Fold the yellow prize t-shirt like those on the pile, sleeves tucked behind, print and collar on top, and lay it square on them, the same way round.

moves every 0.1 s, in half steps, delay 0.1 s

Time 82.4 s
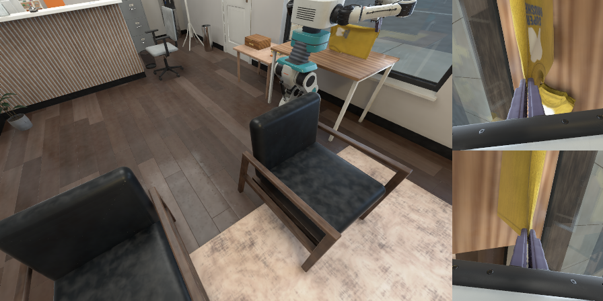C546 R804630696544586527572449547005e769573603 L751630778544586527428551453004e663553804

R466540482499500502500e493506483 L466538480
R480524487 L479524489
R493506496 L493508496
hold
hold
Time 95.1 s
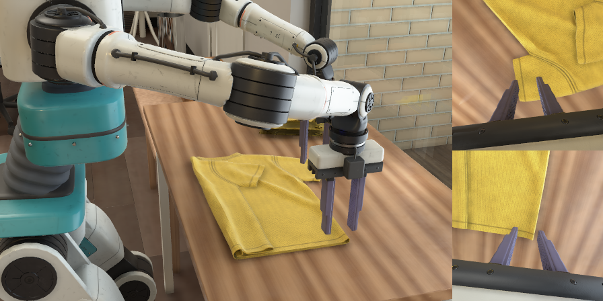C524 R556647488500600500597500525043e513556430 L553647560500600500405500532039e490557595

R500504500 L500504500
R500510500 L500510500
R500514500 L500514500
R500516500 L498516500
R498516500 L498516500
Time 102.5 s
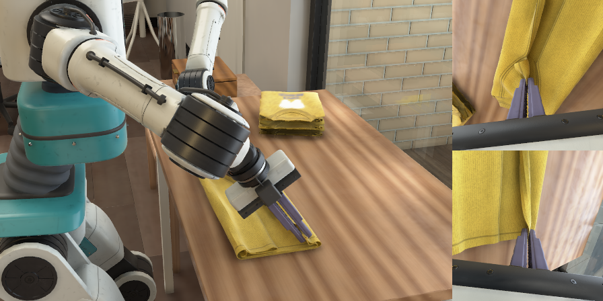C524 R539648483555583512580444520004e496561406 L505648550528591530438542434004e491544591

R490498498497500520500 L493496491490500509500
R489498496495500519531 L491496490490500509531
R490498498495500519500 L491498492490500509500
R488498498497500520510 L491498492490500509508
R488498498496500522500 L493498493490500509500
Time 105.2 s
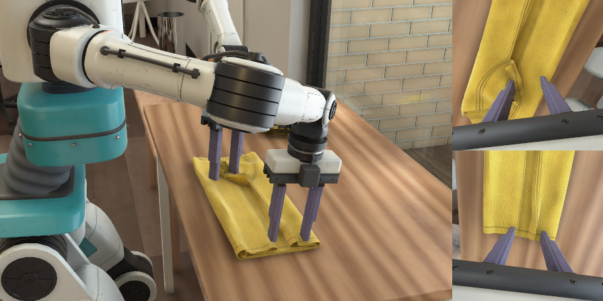C524 R530647481483598496596518524055e509553422 L499646543488598487433482428055e482550616

R483496495496500511500 L484498485490500509500
R483500495499500508500 L484498485495500505500
R483498495 L483498483
R479500494 L481500481
R479500494 L483500481
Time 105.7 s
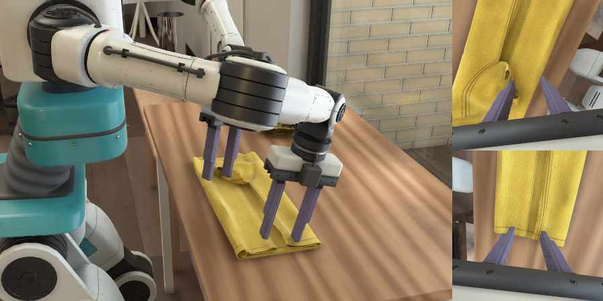C524 R525646480475597494594526523055e509554422 L494646538483597481434474430055e482551616

R483498495 L485498483
R490498498 L490498490
hold
hold
hold
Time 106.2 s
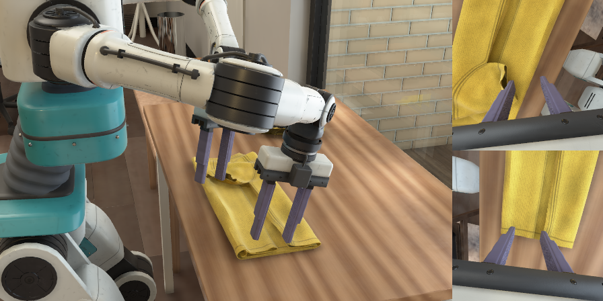C524 R522646479475597494594526523055e508553420 L491646535483597481434474430055e483551615

hold
R500484500500488498500 L502484500502492500500
R500468498502476498500 L502468500504482501500
R502460498504472499500 L500460500504480501500
R502462498504472499500 L500462500504480501500
R500476500505470497500 L506478501506478501500
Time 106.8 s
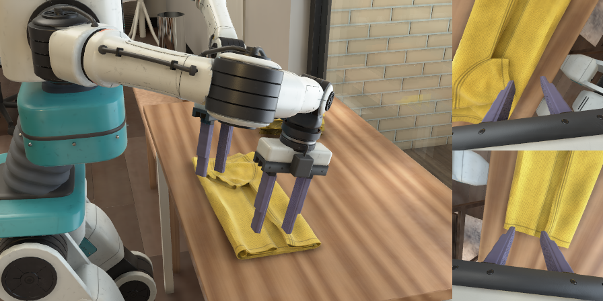C524 R522641479477597493590524537055e508551419 L492640535484597481442476423055e482548615

R500494500505470497497 L511494504506478501497
R502500500504470499500 L519500505504478501500
R502500502504470499500 L527500509504478501500
R501500504505468497500 L534500512504478499500
R501502504505468497496 L542500513506478499500
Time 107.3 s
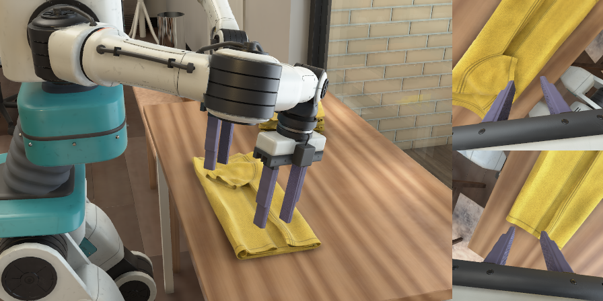C524 R523638479482598491574520564052e507550419 L497637537488598483461480410052e482545615

R501502506505470497500 L548500516506476501500
R501500508507470497500 L552500517504476501497
R500500512506468499500e505492505 L554500517504478499500
R500500514504468499500 L558498518506478499500
R501498516505470497500 L559498520506478499500
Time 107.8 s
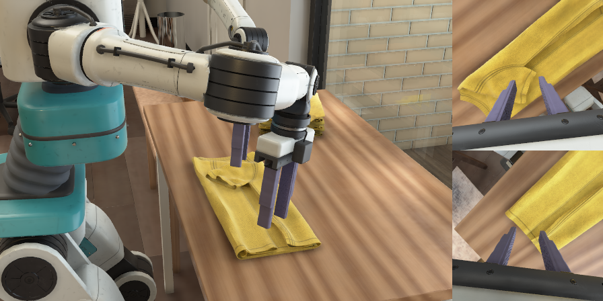C524 R523638481487599491551514585050e508549420 L511637542491599485482484403049e483545613

R501500520505470497497 L557500520504478499500
R498500526505470497500 L558500518504478499500
R497500530505470497496 L557500520506478499497e510498479
R497498532505470497500 L554500517506478499500e510496477
R496498534504468499500 L550498517504476499496
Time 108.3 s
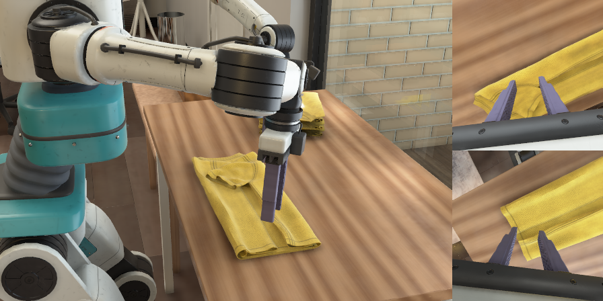C524 R522638487492599492528509596046e510549423 L525637547493599489501489401049e485545610

R497498540506468499500 L546498516504476499500
R498500544507470497500 L540500515506478499500
R496500548505470497500 L531500511506478499500
R496498550505470497497 L525500508504478499500
R495498552505470497500 L517500507504478499497
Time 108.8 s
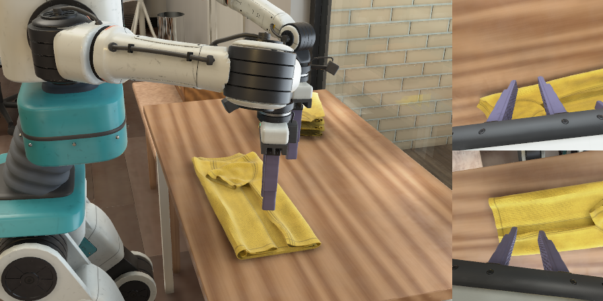C524 R521637498496600495499505600046e513549430 L537636551496600492523493403045e487546605

R495500554507468497496 L508500503506478501500
R495498554506468499500 L504500503506476501500
R495498554504470499500 L502500502504476499500
R495498556505470497500 L502500502504478499500
R495498554507470497500 L500500502506478501500
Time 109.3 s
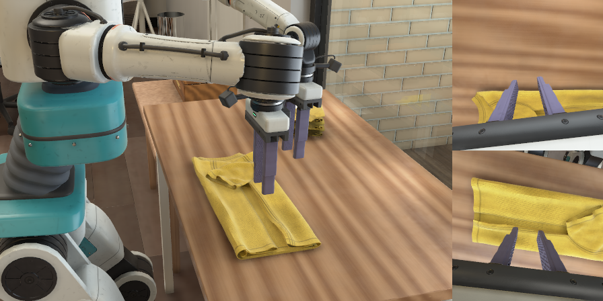C524 R520637515499600499467500594042e517551444 L539636552497600496546498411042e488545602

R496498550507470497500e507494532 L500500500506478501497
R494498546507468497497 L500500500504478499500
R495498540505468497500 L500500502504478499500
R496500534505470497500 L500500502504478501500
R498500526507470497500 L500500500506478501500
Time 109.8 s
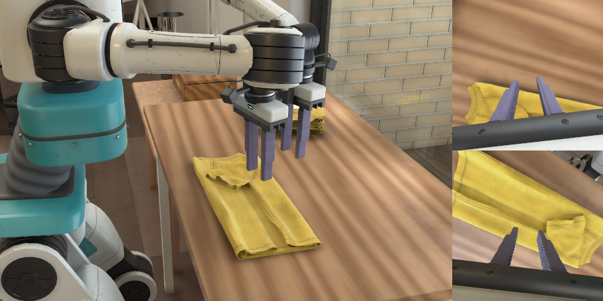C524 R518636527501600505440497580039e519550452 L539637552498600500563502423039e489544600

R499500516507472497500 L500500500506480501500
R501500508502482498500 L500500500502486500500
R500500502
L500500500500500500500
hold
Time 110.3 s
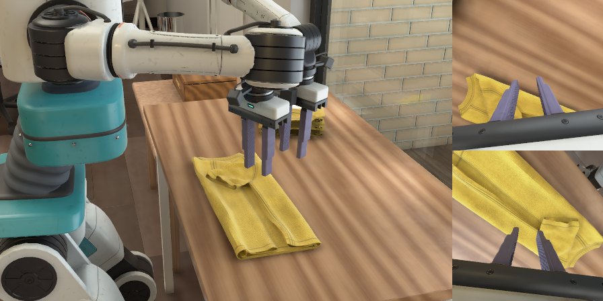C524 R518636531502600508427496569039e519551453 L539637552497600503573504431039e489543598

L500500500
hold
B500500497
B500500487
B500500473
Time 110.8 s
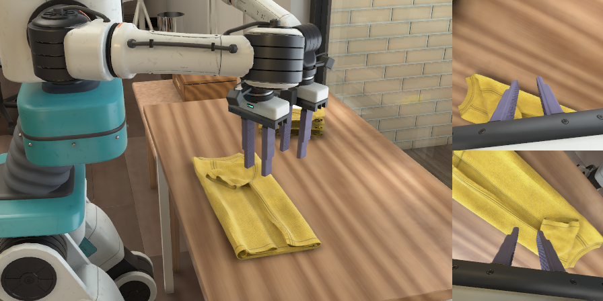C524 R518636529502600507429496570039e518551451 L540637550497600503571504430039e491543597

R500500498 L500500498 B500500460
B500500448
R500500498 L500500498 B500500439
B500500433
L498500498 B500500429
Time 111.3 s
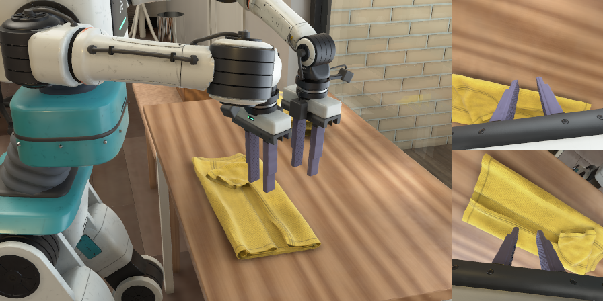C524 R519636507503600507444496583039e502551431 L544637524497600503556504417039e506543580

B500500427
B500500429
B500500434
B500500441
B500500451
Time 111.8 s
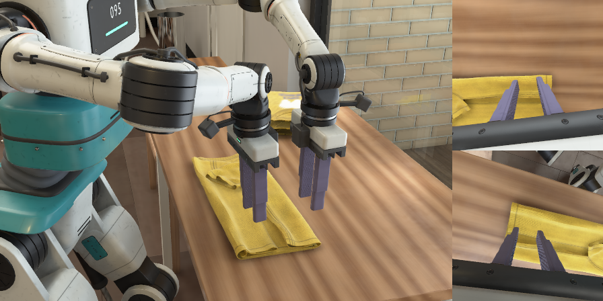C524 R513636481505600506468496595039e478551412 L542637491498600504532505405039e519543554

B500500463
R500500502500500500500 L502500502 B500500476
B500500490
R502500502 L502500502
hold
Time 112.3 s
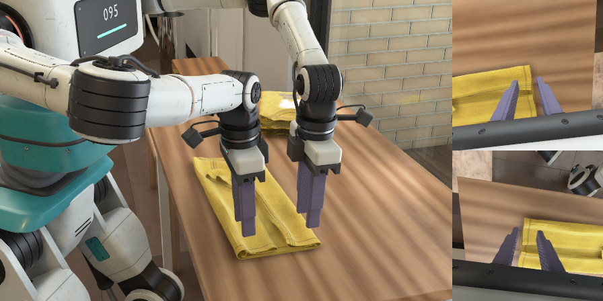C524 R510636474506600506475496597039e469551407 L539637481499600504525504403039e522543546

hold
hold
R500506500 L500506500
R500512500 L500512502
R500518500 L500518502
R502520500 L500520500
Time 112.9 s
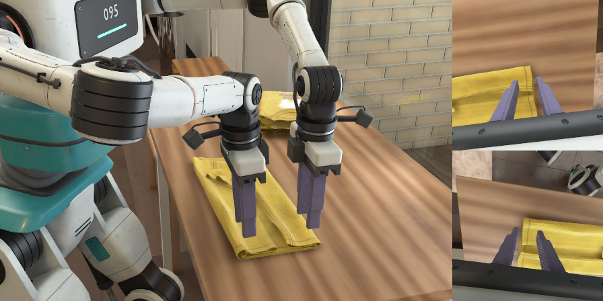C524 R510638474506600506475496597039e470552408 L539638482499600504525504403039e522545547

R502524502500498500500 L500522500500498500500
R502524502500498502500 L500524502
R500524502 L502526502
R500526500 L502526502
R500526500 L502524502
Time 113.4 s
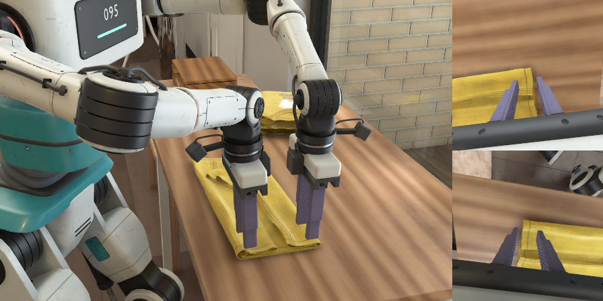C524 R510645475504600506474496597039e470556409 L540645482499600504526504403039e522549546

R502524500500498500500 L500524502
R502522500 L500522502500498500500
R502522500 L502520502
R502518502 L502518500
R500514502 L500514500
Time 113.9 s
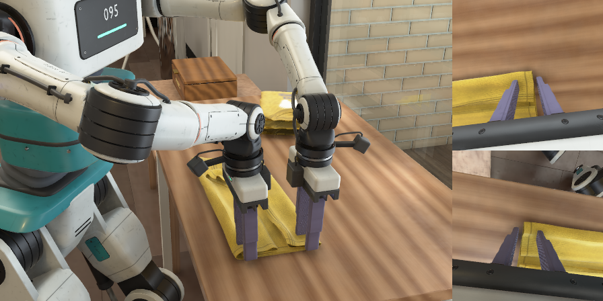C524 R511651474504600505474496596039e471559410 L540650483498600504527505404039e521552545

R500508500 L500508500
hold
hold
R500504502502500502496 L500504502502500500496
R500504502504500503492 L499504504504500501491
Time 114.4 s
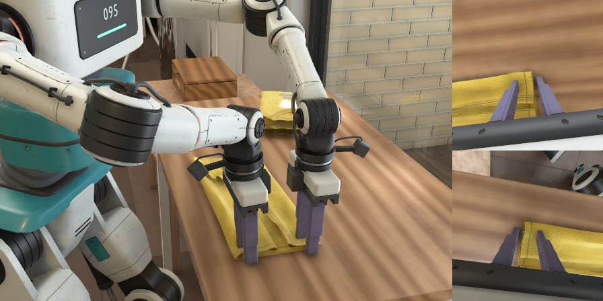C524 R511652475504600506473495596039e471560411 L540652483499600504527505404039e521553544

R497504504506500503500 L499504504506500501500
R497504504504500501487 L497504504504500501493
R500504502502500500500 L497504504502500500500
R498504502502500502496 L499504506502500500495
R498504502 L499504506
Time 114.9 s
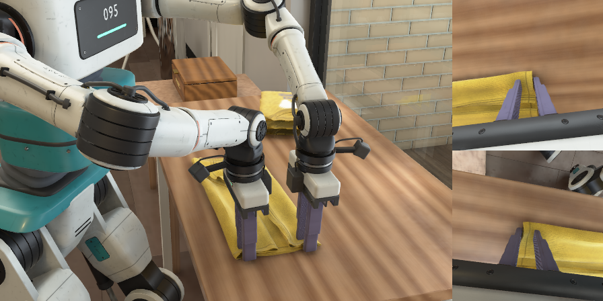C524 R511652476503600509473492596026e470560410 L540652483498600508527508404026e521553543

R498504502502500502495 L499504504502500502496
R497504504 L499504506504500503500
R500504502502500500496 L497504504504500501495
R497504504502500500500 L497504506
R498504502502500502496 L499504506502500500496
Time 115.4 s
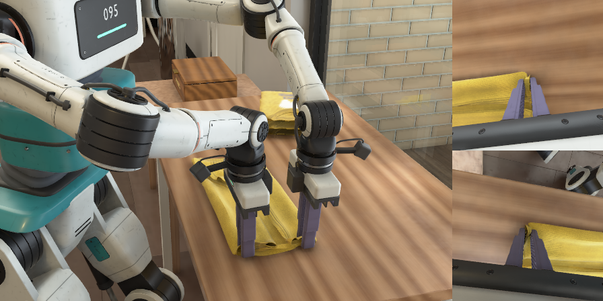C524 R510652477502599512473489596013e470561410 L539652484497599510527511404013e520553542

R497504504504500503500 L499504506504500503500
R498506502504500503497 L499504504504500503497
R498504502504500503500 L497504504504500501500
R497504504504500503500 L499504506506500501500
R497506504506500501500 L499504506506500501500
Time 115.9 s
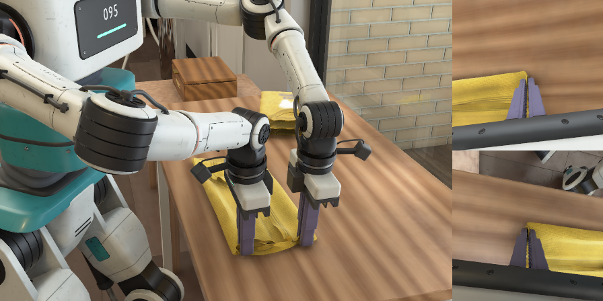C524 R510652477500599515473486595005e469562409 L539652485496599513527514405005e520554541

R497504504506500503500 L499504506506500501500
R497504506508500503490 L499504506508500501500
R497504506508500503500 L499504506510500504500
R498504502
hold
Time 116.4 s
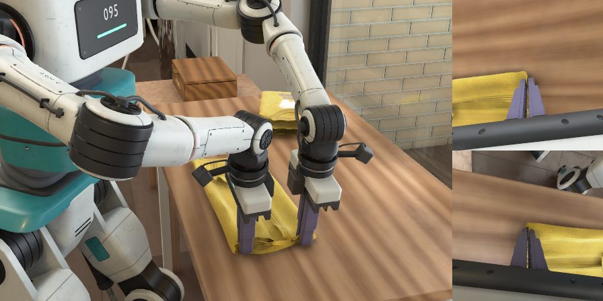C524 R510652478498598520474480594004e468563408 L539652486494598519526520406005e518555537

hold
hold
R498490502 L499490504
R498476502498500500500 L499474504498500500500
R497464504 L499464504
